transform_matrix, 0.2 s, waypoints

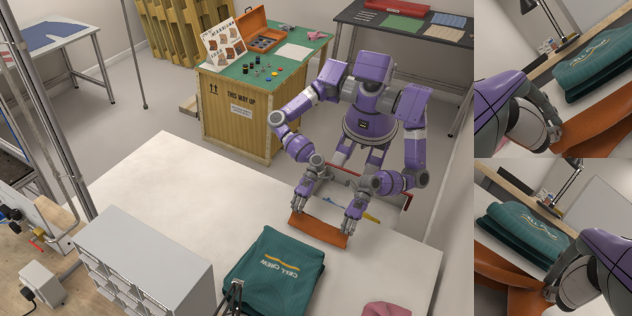R 605 -57 865, 46 1 -89, 89 1 46, 0, tips 16 42 123, 21 56 125, 4 57 125, -12 52 122. L 602 143 864, 45 1 -89, -89 -1 -45, 0, tips 16 -45 121, 21 -57 125, 4 -55 123, -13 -54 122. Base. Camera 1580 289 2067, -62 -42 -67, -55 83 -2
right matrix: -0.015 0.890 0.456 0.605 1.000 0.012 0.008 -0.057 0.002 0.456 -0.890 0.865; gripper: 0.000; thumb: 0.016 0.042 0.123; index: 0.021 0.056 0.125; middle: 0.004 0.057 0.125; ring: -0.012 0.052 0.122
left matrix: 0.016 -0.890 0.455 0.602 -1.000 -0.013 0.008 0.143 -0.002 -0.455 -0.891 0.864; gripper: 0.000; thumb: 0.016 -0.045 0.121; index: 0.021 -0.057 0.125; middle: 0.004 -0.055 0.123; ring: -0.013 -0.054 0.122
base: 0.000 0.000 0.000

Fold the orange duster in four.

right matrix: -0.014 0.929 0.369 0.606 1.000 0.011 0.008 -0.058 0.004 0.369 -0.929 0.855; thumb: 0.016 0.053 0.118; index: 0.020 0.047 0.122; middle: 0.004 0.053 0.123; ring: -0.012 0.053 0.121
left matrix: 0.015 -0.928 0.372 0.603 -1.000 -0.013 0.009 0.143 -0.003 -0.372 -0.928 0.855; thumb: 0.017 -0.052 0.119; index: 0.020 -0.050 0.123
